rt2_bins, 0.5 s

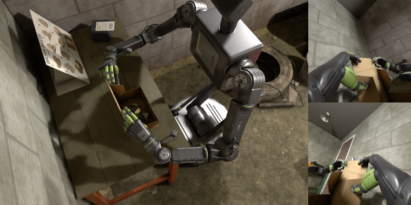R 518 -99 1016, 17 94 -31, 32 24 92, 71, tips 14 3 125, 23 89 126, 6 89 126, -10 40 66, -21 39 59. L 518 88 1015, 16 -94 -30, -32 23 -92, 68, tips 14 -5 124, 23 -88 125, 6 -88 125, -10 -41 64, -22 -39 58. Base. Camera 605 584 1995, -19 -45 -87, -91 42 -2

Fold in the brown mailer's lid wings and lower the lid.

0 130 90 132 122 134 134 77 129 129 128 128 128 128 128 128 128 128 128 128 128 128 128 124 167 132 135 134 130 70 128 128 128 128 127 128 128 128 128 128 128 129 129 128 129 128 128 128
